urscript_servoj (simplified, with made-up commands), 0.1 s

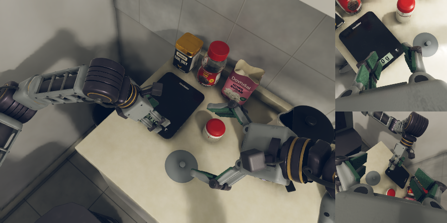R joints 111 39 -62 76 -44 97 -61, 518 -108 1196, -9 76 -65, 87 38 32, 112. L joints 87 31 -50 102 -101 101 41, 580 57 1001, 40 -32 -86, -43 -89 13, 64. Torso joints 76. Camera 321 -118 1607, 42 22 -88, 61 -78 10
right: servoj([1.9400, 0.6862, -1.0790, 1.3186, -0.7663, 1.6845, -1.0572])
right: rq_move(0)
left: servoj([1.5123, 0.5434, -0.8697, 1.7807, -1.7637, 1.7658, 0.7149])
left: rq_move(109)
set_torso([0.076])

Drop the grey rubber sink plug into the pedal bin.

left: servoj([1.5459, 0.4429, -0.9174, 1.7543, -1.7694, 1.7617, 0.6667])
